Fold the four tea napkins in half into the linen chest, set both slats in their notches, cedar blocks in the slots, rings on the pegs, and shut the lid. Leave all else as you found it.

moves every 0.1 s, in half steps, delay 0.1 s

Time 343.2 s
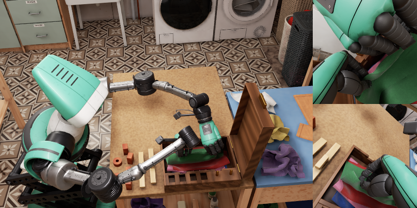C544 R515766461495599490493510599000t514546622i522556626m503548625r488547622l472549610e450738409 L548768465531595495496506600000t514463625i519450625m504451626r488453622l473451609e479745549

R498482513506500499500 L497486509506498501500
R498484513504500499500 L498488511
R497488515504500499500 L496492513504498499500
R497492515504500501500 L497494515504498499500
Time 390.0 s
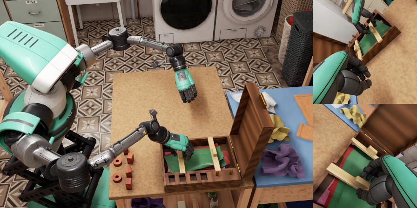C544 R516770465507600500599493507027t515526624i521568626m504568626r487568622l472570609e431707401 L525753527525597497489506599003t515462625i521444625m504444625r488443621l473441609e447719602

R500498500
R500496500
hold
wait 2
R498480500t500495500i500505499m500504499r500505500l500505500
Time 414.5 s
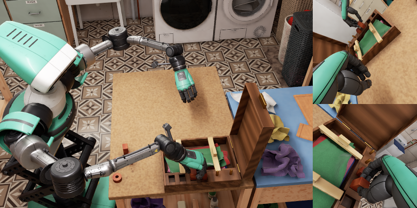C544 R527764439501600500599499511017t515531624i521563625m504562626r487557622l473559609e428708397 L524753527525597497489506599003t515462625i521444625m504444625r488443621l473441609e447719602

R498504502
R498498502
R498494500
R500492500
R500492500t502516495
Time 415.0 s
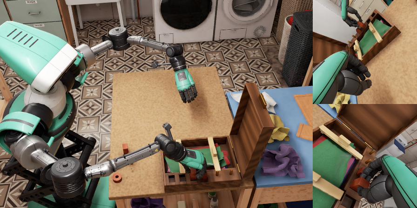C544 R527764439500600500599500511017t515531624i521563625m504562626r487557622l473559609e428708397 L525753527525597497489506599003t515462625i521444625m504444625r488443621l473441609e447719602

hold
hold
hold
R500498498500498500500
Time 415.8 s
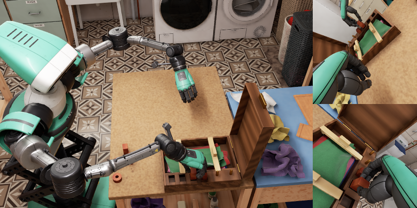C544 R527763439500600500599500512017t515531624i521563625m504562626r487557622l473559609e427708396 L525753527525597497489506599003t515462625i521444625m504444625r488443621l473441609e447719602

R500506500
R500504500
R498504500
hold
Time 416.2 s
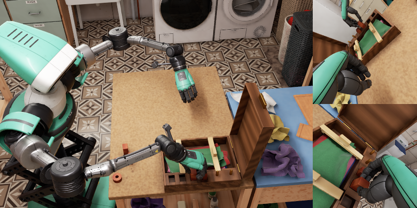C544 R527765439501600500599499512017t515531624i521563625m504562626r487557622l473559609e428707397 L525753527525597497489506599003t515462625i521444625m504444625r488443621l473441609e447719602

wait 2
R500502500
R500506500
R500510500
R500512500
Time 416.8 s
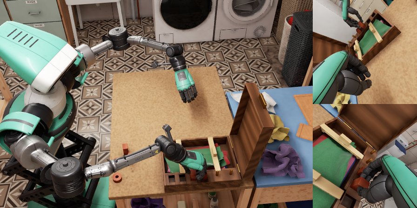C544 R527766439500600500599500512017t515531624i521563625m504562626r487557622l473559609e428708397 L525753527525597497489506599003t515462625i521444625m504444625r488443621l473441609e447719602

R500512500
R500512500
R500510500
R498512500
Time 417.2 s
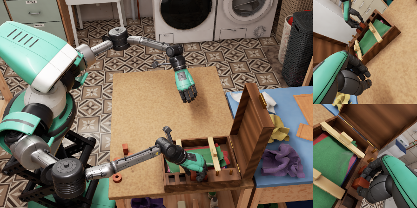C544 R528768439501600500599499512017t516530624i521563625m504562625r487557622l473559609e428709397 L525753527525597497489506599003t515462625i521444625m504444625r488443621l473441609e447719602

hold
hold
R498508498
R498504498
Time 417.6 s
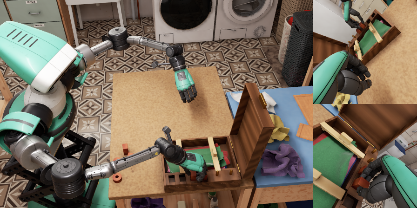C544 R528768439502600500599498512017t516530624i521563625m504562625r487557622l473559609e428709396 L524753527525597497489506599003t515462625i521444625m504444625r488443621l473441609e447719602

R498500498
R498496500
R500496500
R500496500
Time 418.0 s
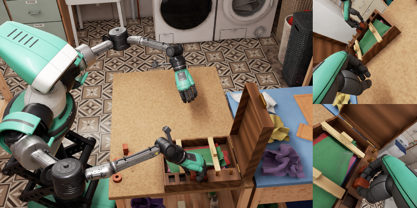C544 R527767439501600500599499512017t516531624i521563625m504562625r487557622l473559609e428709396 L525753527525597497489506599003t515462625i521444625m504444625r488443621l473441609e447719602

hold
hold
Rt501512497i500493498m500495498
Rt500504499i500498499m500498499
Rt500499500i500501500m500501500r500501500l500501500
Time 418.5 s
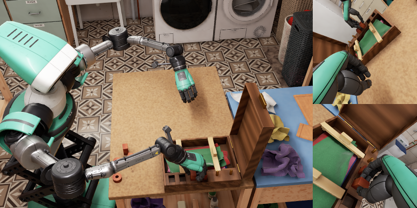C544 R527767439500600500599500512017t516530624i521563625m504562625r487557622l473559609e428709396 L525753527525597497489506599003t515462625i521444625m504444625r488443621l473441609e447719602

Rt500499500i500501500m500501500r500502500l500502500
Rt500499500i500502500m500502500r500503500l500503500
Rt500498500i500502500m500502500r500503500l500503500
Rt500497500i500503500m500503500r500503500l500503500
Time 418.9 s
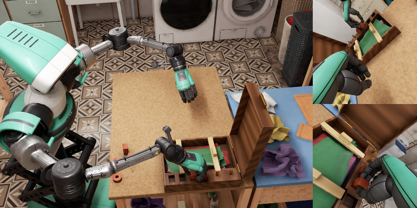C544 R527767439500600500599500512022t516528625i521566625m504565626r487560622l473561609e428709396 L525753527525597497489506599003t515462625i521444625m504444625r488443621l473441609e447719602

Ri500502500m500503500r500504500l500504500
Ri500501500r500505500l500505500
hold
hold
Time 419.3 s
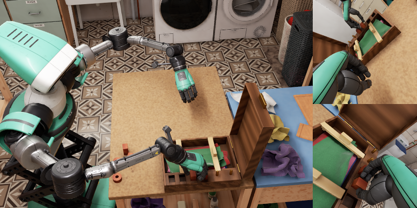C544 R527767439501600500599499512027t516526625i521567625m504567626r487565622l473566609e428709396 L525753527525597497489506599003t515462625i521444625m504444625r488443621l473441609e447719602

R498498500
hold
R498496500r500501500l500501500
R498494498r500502500l500503500
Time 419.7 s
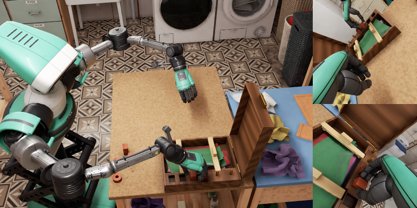C544 R527767439500600500599500512027t515526625i521567625m504568626r487566622l473568609e428708396 L525753527525597497489506599003t515462625i521444625m504444625r488443621l473441609e447719602

Rt500501500
R500496500
hold
hold
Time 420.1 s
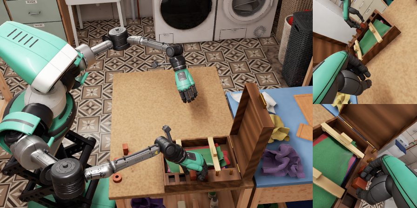C544 R527766439501600500599499512026t516526625i521567625m504568626r487568622l473570609e427708396 L525753527525597497489506599003t515462625i521444625m504444625r488443621l473441609e447719602

R498482500t499498500i500502500m500502500r500502499l500502500
R492466501t499494500i500506500m500506500r500506499l500506500
R475468509500504500500
R457480518500510500500t500496500e479474486
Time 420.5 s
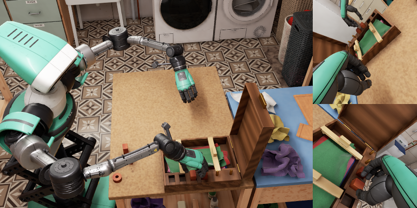C544 R526762439501600500599499512033t515523625i521571625m504572626r487572621l472574609e427707396 L525753527525597497489506599003t515462625i521444625m504444625r488443621l473441609e447719602

R444486527500514500500
R440486529500516500500
R437492532500514500500
R430502531500510502500
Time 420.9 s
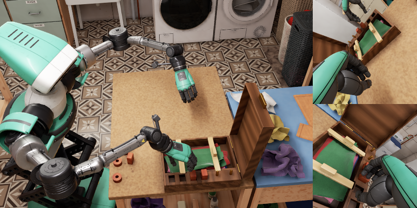C544 R513759445501600500600499501038t515521625i521573625m504574626r487574621l472576609e421702392 L525753527525597496489506599003t515462625i521444625m504444625r488443621l473441609e447720603

R427508534500508502500
R425508534500508502500e484488493
R425510534500508502500e487486496
R423510536498510502500
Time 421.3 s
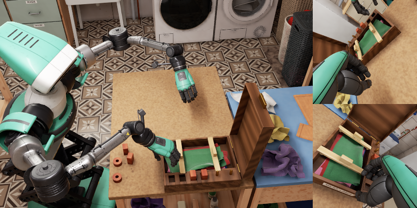C544 R499760452501600500600499495038t515521625i521573625m504574626r487574621l472576609e417701389 L525753527525597497489506599003t515462625i521444625m504444625r488443621l473441609e447720603

R423510536498510500500
R425510534500508500500
R429510533500508502500e498488502
R431508533500508502500
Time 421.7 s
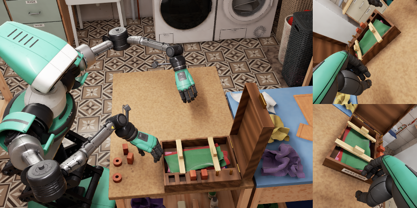C544 R483762459501600500599499488038t515521625i521573625m504574626r487574621l472576609e415699388 L525753527525597497489506599003t515462625i521444625m504444625r488443621l473441609e447719602

R433512533500508502500
R438518530500506502500
R446522526500506502500
R453524521500506500500e517498517
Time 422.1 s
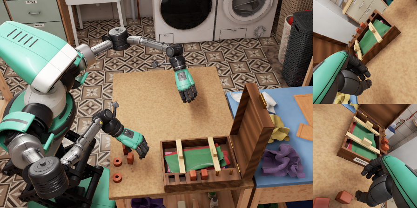C544 R469765466501600500599499483038t515521625i521573625m504574626r487574621l472576609e417698390 L525753527525597497489506599003t515462625i521444625m504444625r488443621l473441609e447719602

R464528517e517498515
R479526510
R491518504500500502500
R496508501
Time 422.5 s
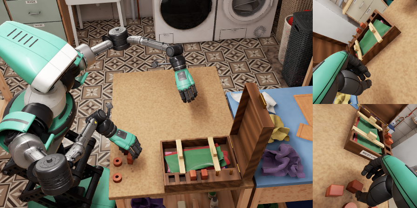C544 R463771469501600500598499481038t515521625i521573625m504574626r487574621l472576609e420698393 L525753527525597496489506599003t515462625i521444625m504444625r488443621l473441609e447719602

hold
hold
R500502500
R500508500
R500514500
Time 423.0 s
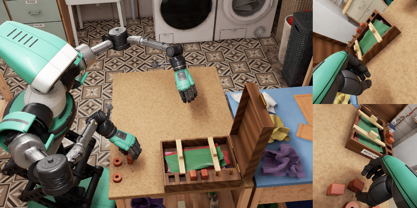C544 R463772469501600500598499481038t515521625i521573625m504574626r487574621l472576609e421699393 L525753527525597497489506599003t515462625i521444625m504444625r488443621l473441609e447719602

R500516500
R500518500
R500518500
R500514500
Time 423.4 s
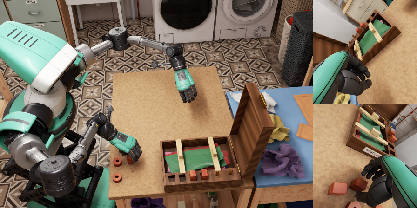C544 R463775469500600500598500481038t515521625i521573625m504574626r487574621l472576609e422700393 L525753527525597497489506599003t515462625i521444625m504444625r488443621l473441609e447719602

R500510500
R500506500
hold
hold
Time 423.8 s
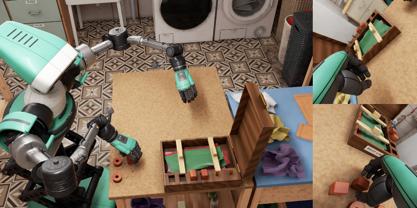C544 R463777469500600500598500481038t515521625i521573625m504574626r487574621l472576609e423702394 L525753527525597497489506599003t515462625i521444625m504444625r488443621l473441609e447719602

hold
Rt500507500i500495500m500494500r500496500l500495500
hold
Rt500506500i500495500m500494500r500496500l500495500
Rt500505500i500495500m500494500r500496500l500495500
Rt500505500i500495500m500494500r500496500l500495500
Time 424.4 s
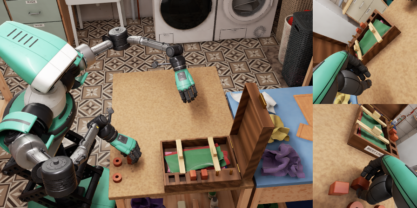C544 R463777469500600500598500481025t515527625i521568625m504567626r487569621l472570609e423702394 L525753527525597497489506599003t515462625i521444625m504444625r488443621l473441609e447719602

Rt500505500i500495500m500494500r500496500l500495500
Rt500500499i500495500m500499500r500496500l500495500
Rt500505498i500498499m500498498r500492500l500494500
Rt501513496i500496498m500497498
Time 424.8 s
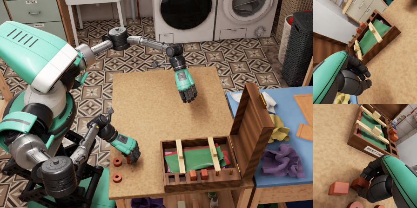C544 R463777469501600500598499481019t515529625i521564626m504563626r487565621l472565609e423701394 L525753527525597497489506599003t515462625i521444625m504444625r488443621l473441609e447719602

Rt502519495i500493498m500495498
Ri499492498
Rt501516495i499491497m500494498
Ri499490497m501493497
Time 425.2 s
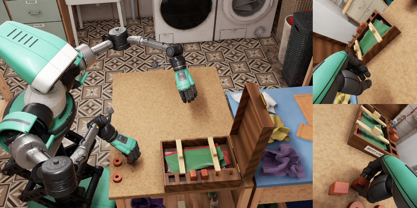C544 R463777469500600500598499481017t516532624i521565626m504564626r487558621l472560609e423702394 L525753527525597497489506599003t515462625i521444625m504444625r488443621l473441609e447719602

Ri500490497
hold
hold
hold
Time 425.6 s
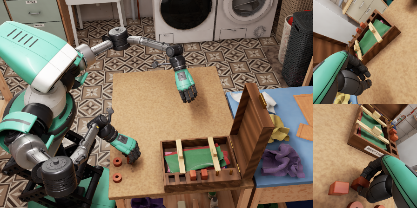C544 R463777469500600500598500481017t515532624i521564625m504564626r487558621l472560609e423702394 L525753527525597497489506599003t515462625i521444625m504444625r488443621l473441609e447719602

hold
R498480500
R500462500
R509450494e480474493
